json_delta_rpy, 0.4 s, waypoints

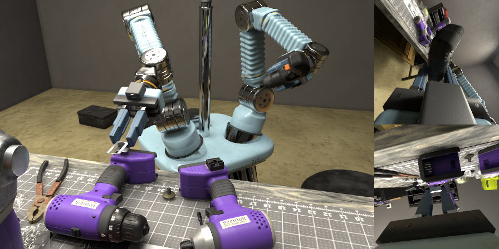R 483 -519 94, 64 -64 -42, 71 70 1, 25. L 459 -90 144, 32 -94 -8, -46 -23 86, 41. Camera 1037 -686 366, -80 45 -40, 49 87 -1

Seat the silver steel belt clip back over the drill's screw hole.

{"right": {"position": {"x": 0.2, "y": -0.3, "z": 0.5}, "rotation": {"roll": 0.1, "pitch": 0.0, "yaw": -0.1}, "grip": 0.00}, "left": {"position": {"x": 0.6, "y": -7.9, "z": 0.4}, "rotation": {"roll": 19.3, "pitch": -34.1, "yaw": -5.7}, "grip": 0.34}}
